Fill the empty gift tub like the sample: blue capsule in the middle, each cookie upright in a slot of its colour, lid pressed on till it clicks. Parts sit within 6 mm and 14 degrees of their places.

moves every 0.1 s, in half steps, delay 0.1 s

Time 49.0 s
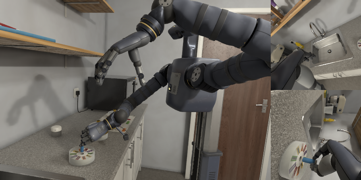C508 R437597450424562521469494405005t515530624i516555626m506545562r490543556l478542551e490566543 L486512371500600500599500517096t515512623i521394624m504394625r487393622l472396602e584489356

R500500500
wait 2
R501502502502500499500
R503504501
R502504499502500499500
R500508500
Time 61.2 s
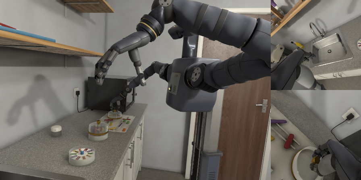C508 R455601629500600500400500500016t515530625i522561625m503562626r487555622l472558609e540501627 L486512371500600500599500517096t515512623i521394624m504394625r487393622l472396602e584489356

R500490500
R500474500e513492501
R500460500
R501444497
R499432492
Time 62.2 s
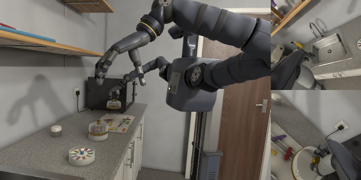C508 R452571617500600500400500501016t515530625i522561625m503562626r487555622l472558609e548488625 L486512371500600500599500517096t515512623i521394624m504394625r487393622l472396602e584489356

R469444390
R466458384500502500500
R467468380500504500500
R467476380
R467482380498504501500
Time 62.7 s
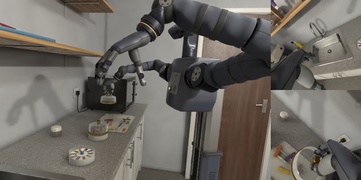C508 R444559589500600501400500504016t515530625i521561625m503562626r487555622l472558609e539500627 L486512371500600500599500517096t515512623i521394624m504394625r487393622l472396602e584489356

R466488378e389646454
R467494375500502500500
R466498373502502499500
R468506373e391558410
R468512373500502500500e404540407
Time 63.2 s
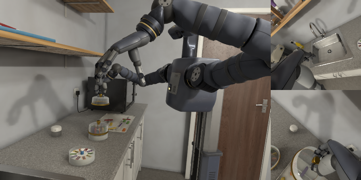C508 R435556557500600500400500507016t515530625i521561625m503562626r487555622l472558609e509534613 L486512371500600500599500517096t515512623i521394624m504394625r487393622l472396602e584489356

R468516377500504500500e415534403
R468524379
R468530379500502500500
R469538381498502501500
R471546385498502501500
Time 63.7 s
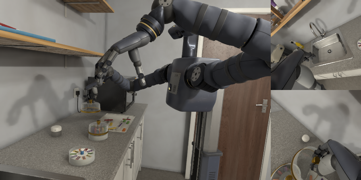C508 R426561523500600500400500510016t515530625i521561625m503562626r487555622l472558609e487543586 L486512371500600500599500517096t515512623i521394624m504394625r487393622l472396602e584489356

R471556391500502500500
R471568397500502500500
R477580412499504503500
R483590431
R489586457498502501500
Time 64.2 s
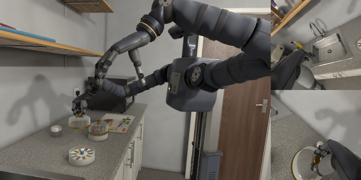C508 R418578494500600500401500512016t515530625i521561625m503562626r487555622l472558609e480550560 L486513371500600500599500517096t515512623i521394624m504394625r487393622l472396602e584489356

R494572479
R498550494t499508498
R498522501
hold
hold
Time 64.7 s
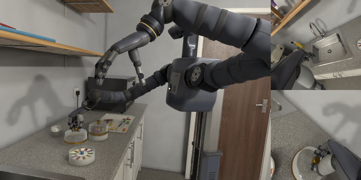C508 R416593488500600500401500513016t515530624i521561625m503562626r487555622l472558609e483556554 L486512371500600500599500517096t515512623i521394624m504394625r487393622l472396602e584489356

hold
hold
R499518503503500501500
R499536503
R498538501
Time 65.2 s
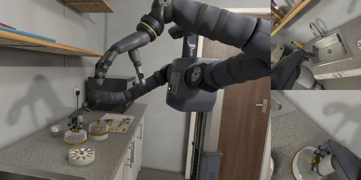C508 R416596488500600501401500513016t515530624i521561625m503562626r487555622l472558609e483556553 L486512371500600500599500517096t515512623i521394624m504394625r487393622l472396602e584489356

R498528501
R500520500
R500512500t500506498i500497499m501497499
R500506500t500502500i500499500m500499500
Rt500499500i500501500m500501500r500501500l500501500
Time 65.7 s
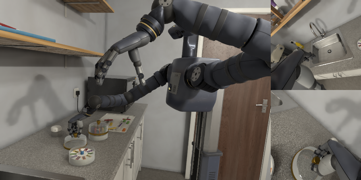C508 R416602488500600501401500513016t515530624i521561625m504562626r487555622l472558609e485558553 L486512371500600500599500517096t515512623i521394624m504394625r487393622l472396602e584489356

Rt500498500i500502500m500502500r500503500l500503500
Rt500496500i500504500m500504500r500504500l500504500
Rt500495500i500505500m500505500r500505500l500505500
Rt500489500i500512500m500510500r500514500l500513500
Rt501489500i500512500m500511500l499513500
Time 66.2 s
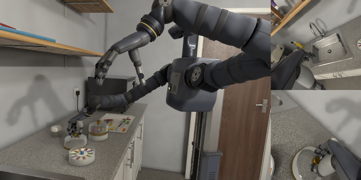C508 R416602488500600501401499513023t514527624i521565625m504566626r487560622l472563609e485558553 L486512371500600500599500517096t515512623i521394624m504394625r487393622l472396602e584489356

Rt501490500i500511499m501510499l500510500
Rt501494500r500504500
R500500500t500496500i500502500m500501500l501501500
R500490500i500497501m500497501
R500476500t500498501i500496501m500496501
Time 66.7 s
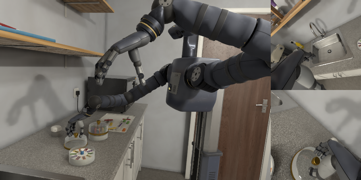C508 R416602488500600501401500513045t515517624i521577625m504576625r487573622l472575609e485558553 L486512371500600500599500517096t515512623i521394624m504394625r487393622l472396602e584489356

R500454500t500503500i500496500m500497500
R500442500t500505500i500498500
R501444502t500505500
R501454502e486478502
R500472500
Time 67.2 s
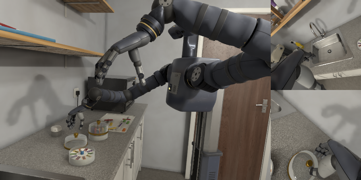C508 R416590488499600501401499513038t515520624i521573625m504573625r487573622l472575609e482555553 L486512371500600500599500517096t515512623i521394624m504394625r487393622l472396602e584489356

hold
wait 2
Rt500499500i500502500m500499500
Rt499492501i499510502m500491496r500495498l500498500
Rt499481501i497521501m501478479r501477485l503485496
Rt500473499i495524499m502473460r502467464l506467480
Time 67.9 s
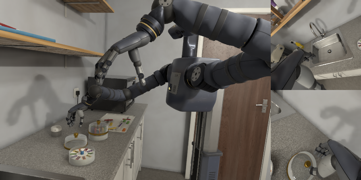C508 R416587488500600501401500513039t515519625i521576626m504570624r487572622l472575609e481553553 L486512371500600500599500517096t515512623i521394624m504394625r487393622l472396602e584489356

Rt500475497i495522496m502482456r503474455l506467462
Rm501493472r502490464l502480460
Rm500498491r500499482l502496472
Ri500502500m500500497r500500493l501500489
Rr500501495l501501495
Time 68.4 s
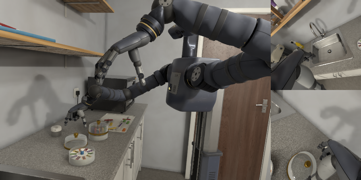C508 R416587488500600501401500513070t515489623i515605623m506543576r490539571l479538565e481553553 L486512371500600500599500517096t515512623i521394624m504394625r487393622l472396602e584489356

Rr500500498
Rr500500499
Rr500501499l500500499
Rr500501499
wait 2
R501490519495486493500t501514502i500493502
R504482542492470486500t501517499i500489501
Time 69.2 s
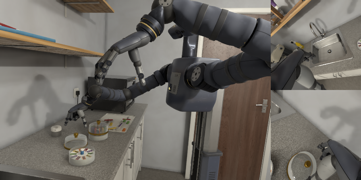C508 R416587488500600501401500513072t515488623i515605624m506544575r490540566l479539560e481553553 L486512371500600500599500517096t515512623i521394624m504394625r487393622l472396602e584489356

R507486571494456485500t500517495i500488501
R509496591499448487500t500513488i500488495
R510502606504446490500t501511485i500488488
R514508611510444492500t501512488i500487483
R516514610514444497500t501513493i501490487
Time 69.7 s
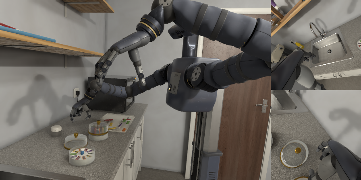C508 R418585507511599502404511474037t516512613i515585620m506544575r490540566l479539559e485550575 L486512371500600500599500517096t515512623i521394624m504394625r487393622l472396602e584489356

R516514608518448501500i501490494
R516518610521450509500t500504499i501491498
R519520611522452517500t500499500i501495500e553472584
R521524612521454526500t500499500i500497500
R523526611520456533500i500499500
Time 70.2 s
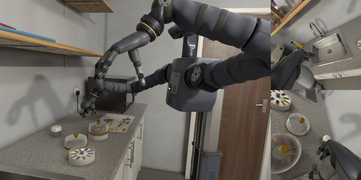C508 R422590538501597523426516434018t517524606i517570608m506544575r490540566l479539559e497544598 L486513371500600500599500517096t515512623i521394624m504394625r487393622l472396602e584489356

R523528611516456539500t500499500
R522530608511454543500t500502500i500496499m500500498r500500498l500501499
R520530593506460541500t500501500i500499500m500500499r500500499l500501500
R516530578502464536500t500504499i500497499m500500498r500500498l500500499
R511526560499470530500t501501500i500502500m500500501r500500501l500500501
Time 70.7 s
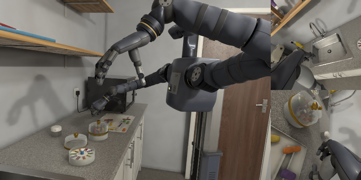C508 R427597567457586526454504411016t517524606i517567607m506544573r490540565l479539559e520532619 L486512371500600500599500517096t515512623i521394624m504394625r487393622l472396602e584489356

R506520541498480522500
R502518525500488515500t500499501
R501518519500488511500
R503514518500490511500
R503508512
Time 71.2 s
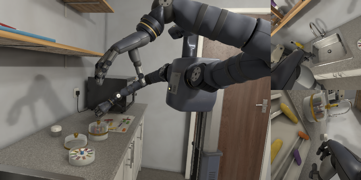C508 R428602577437576516472497404016t517525607i517569607m506544574r490540566l478539560e526528623 L486513371500600500599500517096t515512623i521394624m504394625r487393622l472396602e584489356

hold
hold
hold
hold
hold
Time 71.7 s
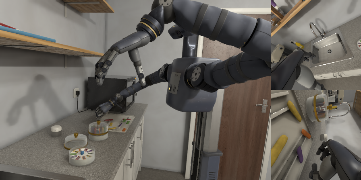C508 R428603579435574515474496404016t517525607i517569607m506544574r490540566l478539560e528529623 L486512371500600500599500517096t515512623i521394624m504394625r487393622l472396602e584489356

hold
hold
R499500498
hold
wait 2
Lm500502500
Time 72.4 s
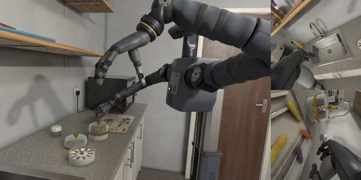C508 R428603578435574515474496404016t517525607i517569607m506544574r490540566l478539560e528529623 L486512371500600500599500517096t515512623i521394624m504394625r487393622l472396602e584489356

Li498500500m500519499r500511501l500502501
Li496500500m500544485r500542494l502524507
Li495500500m502555462r502563467l506554496
Lm502541456r503551448l507561468
Li498500500m502518469l504538454
Ll502511463
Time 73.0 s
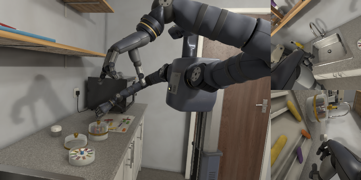C508 R428603578435574514474496404016t517525607i517569607m506544574r490540566l478539560e528529623 L486512371500600500599500517073t515512623i516395624m505452591r489456591l477450598e584489356

Lm500501493l500500484
Lr500500495l501500494
hold
L499506498502502499500r500499497
L498514494504504500500
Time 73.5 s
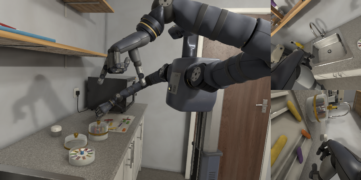C508 R428603578435574514474496404016t517525607i517569607m506544574r490540566l478539560e528529623 L486512371500600500599500517072t515512623i516395624m506457575r490460567l479461560e584489356

L494522491507508501500
L492530490512512502500e492544490
L488542492513516501500e489556489
L483552496514520503500e482570488
L475560503515524505500e473574492
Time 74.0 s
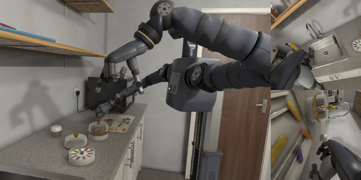C508 R428603578435574514474496404016t517525607i517569607m506544574r490540566l478539560e528529623 L484519370500600508600500508072t515512623i515394624m506457575r490460567l479461559e582500354

L467564513517530506500e465582495
L460572525517534506500e452590500
R500500500 L452576541517538510500e445596507
L443576557518540512500e437592515
L438574577517544515500e427588523
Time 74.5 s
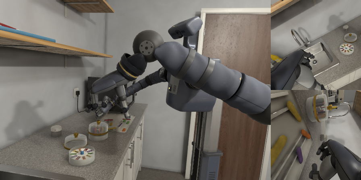C508 R428603578435574515474496404016t517525607i517569607m506544574r490540566l478539560e528529623 L475538376499597524598507479072t515512623i515394624m506457575r490460567l479461559e572523353

L432566594514546518500e418582531
L433558611512548519500e412574540
L433548624511550522500e408562546
L437538633510548524500e409552552
L446528638508546525500e411544557
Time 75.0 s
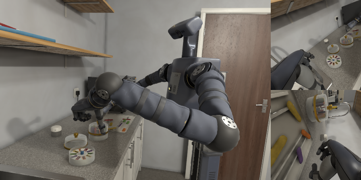C508 R428603578435574515474496404016t517525607i517569607m506544574r490540566l478539560e528529623 L457555403498593538577526442072t515512623i515394624m506457575r490460567l479461559e549544363

L455518639508546525500e416532560
L462510636506542526500e421522560
L470504629503538525500e431516558
L480500616503534523500e438510555
L487498600503530518500e450504548
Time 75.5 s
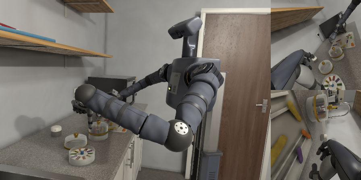C508 R428603578435574515474496404016t517525607i517569607m506544574r490540566l478539560e528529623 L445559440494589545539543419072t515512623i515394624m506457575r490460567l479461559e526552379

L492496581502524516500e460500540
L497494562501518513500e471500531
L499496541501512508500e482500520
L499498520
L500500504
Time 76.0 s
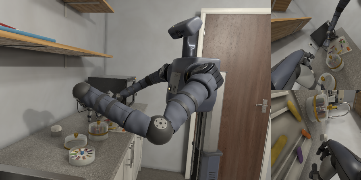C508 R428603578435574515474496404016t517525607i517569607m506544574r490540566l478539560e528529623 L443558461492588547515548414072t515512623i515394624m506457575r490460567l479461559e516552389

hold
hold
hold
R501508502502502499500 Lt500494502i500506502
R501512504504506499500 Lt500488501i500511501
R501514504506508498500 Li500512501
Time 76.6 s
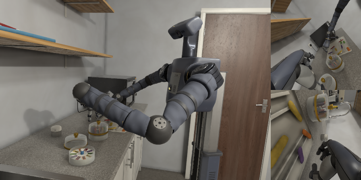C508 R428605579435574516473497404016t517525607i517569607m506544574r490540566l478539560e527529623 L443558462492588548515548414068t515510624i516398625m506457575r490460567l479461559e516552389

R501514504506508498500 Lt500489500i500511500
R502514499504508499500 Lt500489500i500512500
R503518497504508499500e500520496 Lt500488500i500512500
R502522499506512500500e509534494 Lt500488500i500511500
R501524504506514500500e514544492 Lt500489500i500512500
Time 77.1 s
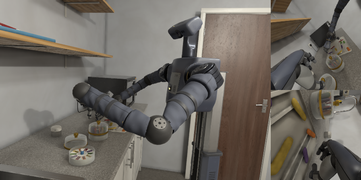C508 R429609579438575524466502406016t517525607i517569607m506544574r490540566l478539560e525529622 L443559461492588548515548414038t515490625i516418625m506457575r490460567l479461559e516552389

R500522506 Lt500490500i500512500
R500524504502504499500 Lt500491500i500512500
R498520501 Lt500491500i500505500
R500516500t500504500i500497501 Lt500490500i500506500
Rt500505500i500496501 Lt500498499i500505499m500500499r500500499
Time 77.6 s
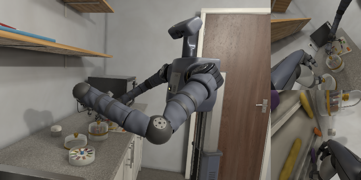C508 R429615580440574529460504408016t517525607i517569607m506544574r490540566l478539560e527537620 L443558461492588548515548414016t515476625i516433626m506457575r490460567l479461559e516552389

Ri500495500 Lt500499500i500503500
R500500500i501494500 Lt500498499i500502499
Ri501494500 Lt500493499i500505499m500500498r500500498l500499499
Rt501501500i501495500 Lt500499500i499500500m500500501r499500500l500499500
Rt500502500 Lt500498500i500503500m500499500r500500499
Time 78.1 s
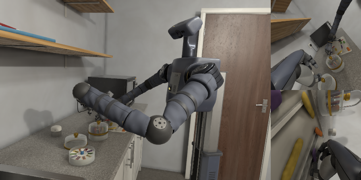C508 R429616580440574529460504408008t517530607i518561608m506544574r490540566l478539560e527537620 L443558461492588548515548414007t515469624i516439625m506457573r490460565l479461559e516552389

Rt500501499i500498499r500500499 Lt500501501i500498501m500500502r500500501l500500501
Rt500502498i500497498m500500497r500500497l501500498 Lm500500501
R500494500
R500488500t501504498i501495498m500500497r500500497l501500497 Li499499500
R500478500m500500497r500500497
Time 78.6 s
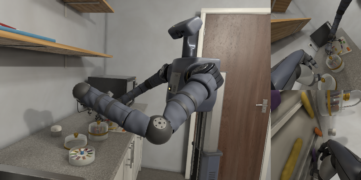C508 R429615580440574529460504408007t517530607i518561608m506544571r490540564l479539558e527537620 L443559461492588548515548414008t515470625i516437626m506457575r490460566l479461560e516552389

R501468497m500500497r500500497l500500498
R503456486495504498500t500503498m500500497l500500498
R509448468488510492500
R517442439478520483500m500500498r500501498l500501498
R522442416469530476500
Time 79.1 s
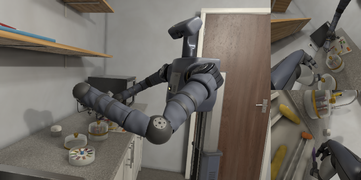C508 R430604575444578528455500410007t518531607i518561609m506544568r490540560l479540555e528532622 L443558462492588548515548414008t515470625i515437626m506457575r490460566l479461560e516552389

R525448402463536472500
R528456398463536472500i501494497r500501499
R529462396463536472500m500501499l500500499
R527466396463536472500r499501499 L501500504
R527470396460536471500 L506502521
